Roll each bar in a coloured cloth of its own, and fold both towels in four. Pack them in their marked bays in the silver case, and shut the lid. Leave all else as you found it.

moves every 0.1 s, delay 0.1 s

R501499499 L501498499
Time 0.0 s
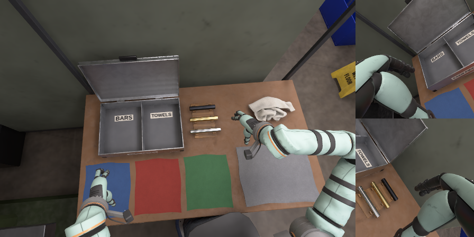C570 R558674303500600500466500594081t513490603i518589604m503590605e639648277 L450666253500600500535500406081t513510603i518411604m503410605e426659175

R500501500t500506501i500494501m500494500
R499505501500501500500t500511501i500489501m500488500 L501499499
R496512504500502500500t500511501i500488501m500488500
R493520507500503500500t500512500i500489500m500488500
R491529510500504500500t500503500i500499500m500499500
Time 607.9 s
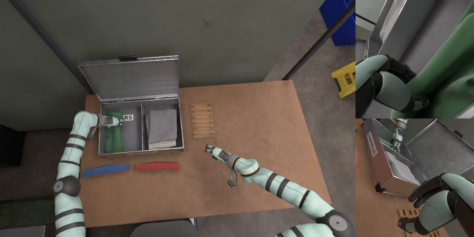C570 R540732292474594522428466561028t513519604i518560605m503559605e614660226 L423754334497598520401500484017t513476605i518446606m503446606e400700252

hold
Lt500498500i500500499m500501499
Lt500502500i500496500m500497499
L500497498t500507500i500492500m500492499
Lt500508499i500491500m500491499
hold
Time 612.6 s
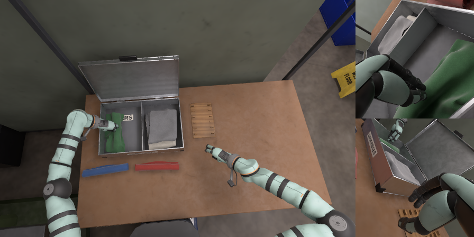C570 R540732292474594522428466561028t513519604i518560605m503559605e614660226 L421746324499600505400500491000t513466605i518457606m503458606e394696250

Lt501489496i499508497m500503498
Lt501493498i499505498m500502499
Lt501496499i499503499m500501500
hold
L499499499t501499499i500501499m500499500
L498500499t500502500i501497500m500496500
L498500499t500504500i501495500m500494500
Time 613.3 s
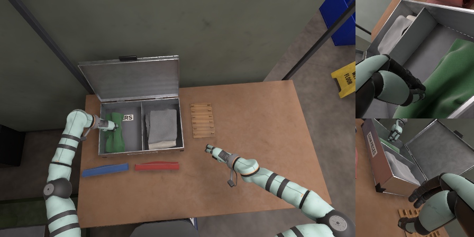C570 R540732292474594522428466561028t513519604i518560605m503559605e614660226 L421747324499600505400500491000t512465604i517458606m503459605e394696250

L497500499i500495500m500494500
L498499499i500497500
hold
Lt501500500
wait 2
L500499498
L500500498
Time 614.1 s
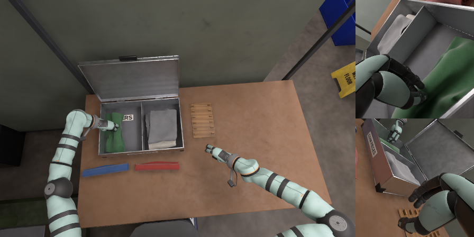C570 R540732292474594522428466561028t513519604i518560605m503559605e614660226 L420747324499600505400500491004t513469604i518452605m503452605e395696250

L500502498
L500504499
L500506499
L501506498
L506503498
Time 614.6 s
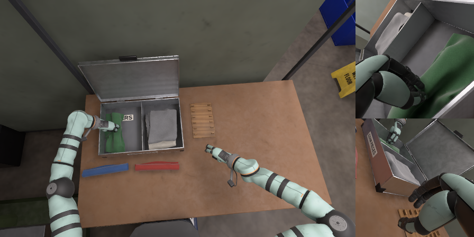C570 R540732292474594522428466561028t513519604i518560605m503559605e614660226 L420750324499600505400500491004t513469604i518452605m503452605e396698251

L510500499
L512500499m500500501
L512500499
L512500500i500497501
L512500500i500496501
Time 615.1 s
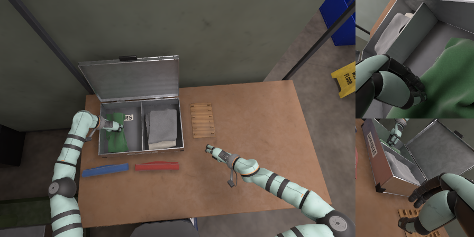C570 R540732292474594522428466561028t513519604i518560605m503559605e614660226 L425751325499600505400500491002t513469604i518455604m503454605e397698251

L512501500i500495501m501498501
L513502500i500494502m501497501
L512502499i500493502
L511502499i500494502m500498501
L510500499m499500500
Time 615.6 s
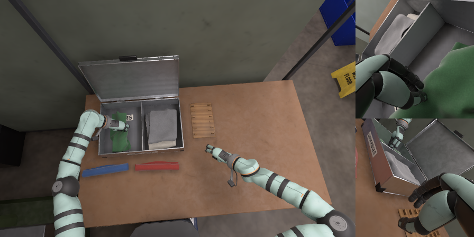C570 R541732292474594522428466561028t513519604i518560605m503559605e614660226 L433751325499600505400500491006t513469604i517450606m504452605e399699252

L509500499i500502500
L506500499
L504500499t500499500i500503499
L502500499i500503499
hold
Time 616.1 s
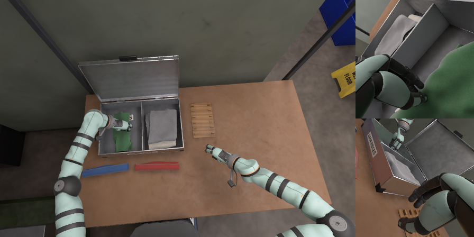C570 R540732292474594522428466561028t513519604i518560605m503559605e614660226 L436751326499600505400500491006t512470605i517451606m503452605e401699253

hold
Lt501497500
hold
Lt501497499i501501500
L499499499t501497499
L499496499e501496502
L499492498e499493501
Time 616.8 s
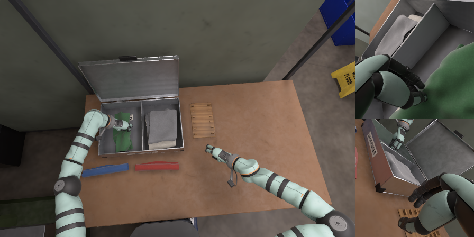C570 R540732292474594522428466561028t513519604i518560605m503559605e614660226 L436751326499600505400500491005t513469605i518452605m503452605e401699253

L497489498
L492489497t500501500i499499500
L487493496
L485496497
L486498498
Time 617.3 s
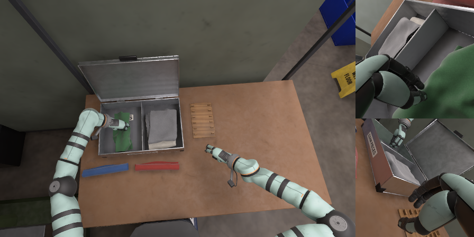C570 R541732292474594522428466561028t513519604i518560605m503559605e614660226 L432747325499600506400500491004t513468604i518452605m503452605e398696252

L490499498
L494499498
L496498498
hold
L500499498
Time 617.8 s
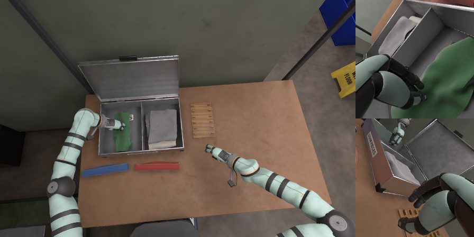C570 R540732292474594522428466561028t513519604i518560605m503559605e614660226 L428747325499600505400500491004t513469604i517452605m503452605e397696252

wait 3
L500499498
L500500498
L500502498
L501504499
L501506499
